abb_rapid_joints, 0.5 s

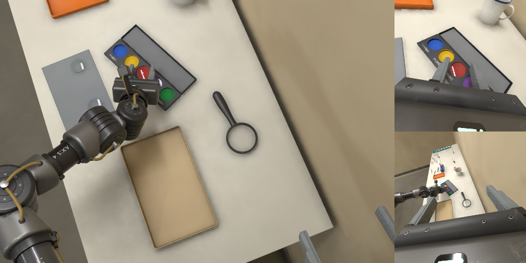R joints 164 10 -118 133 -27 -21 0, 431 52 471, 69 60 -40, 65 -76 0, 110. L joints 69 63 -95 88 -15 -40 -70, 670 547 39, 77 29 -56, 35 -94 0, 45. Torso joints 739. Camera 330 251 1083, 23 9 -97, 41 -91 2
T_ROB_R: MoveAbsJ [164.4,10.1,-117.9,132.9,-27.1,-21.2,0.4], vmax, fine, tool0;
T_ROB_R: g_MoveTo 110.0;
T_ROB_L: MoveAbsJ [69.2,63.5,-94.6,88.0,-14.7,-40.2,-69.8], vmax, fine, tool0;
T_ROB_L: g_MoveTo 45.2;
Set_torso [738.6];

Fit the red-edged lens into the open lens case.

T_ROB_R: MoveAbsJ [164.3,10.1,-117.9,132.9,-27.1,-21.1,0.3], vmax, fine, tool0;
T_ROB_L: MoveAbsJ [73.9,70.8,-89.8,103.6,-28.7,-46.8,-62.5], vmax, fine, tool0;
T_ROB_L: g_MoveTo 109.7;
